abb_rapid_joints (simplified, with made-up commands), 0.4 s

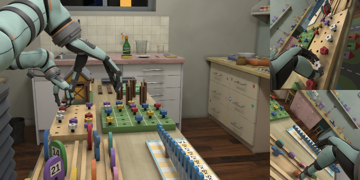R joints 43 54 -35 134 79 -121 106, 430 -183 198, 0 0 -100, 100 0 0, 81, tips 13 -10 103, 18 89 104, 3 90 105. L joints -19 42 4 125 71 -69 1, 310 326 25, 0 0 -100, -86 51 0, 26, tips 13 -20 104, 21 -59 105, 5 -59 106. Torso joints 265. Base. Camera 424 -813 334, 15 96 -22, 99 -15 0
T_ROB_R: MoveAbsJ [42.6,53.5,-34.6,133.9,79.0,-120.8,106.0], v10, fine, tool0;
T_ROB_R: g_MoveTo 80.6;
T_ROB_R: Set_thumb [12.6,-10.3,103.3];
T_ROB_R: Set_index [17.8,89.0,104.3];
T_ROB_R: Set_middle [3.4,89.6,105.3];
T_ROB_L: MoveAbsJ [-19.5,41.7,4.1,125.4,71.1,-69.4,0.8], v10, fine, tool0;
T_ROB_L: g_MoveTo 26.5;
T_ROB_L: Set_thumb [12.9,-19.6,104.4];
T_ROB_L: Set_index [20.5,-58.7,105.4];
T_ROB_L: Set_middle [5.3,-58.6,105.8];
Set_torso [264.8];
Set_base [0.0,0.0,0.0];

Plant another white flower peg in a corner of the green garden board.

T_ROB_L: MoveAbsJ [-19.4,41.9,4.2,125.6,71.2,-69.7,1.2], v10, fine, tool0;
T_ROB_L: g_MoveTo 6.4;
T_ROB_L: Set_thumb [13.7,-32.2,101.2];
T_ROB_L: Set_index [19.8,-52.3,104.0];
T_ROB_L: Set_middle [5.6,-52.2,103.3];
Set_base [0.0,0.1,0.0];
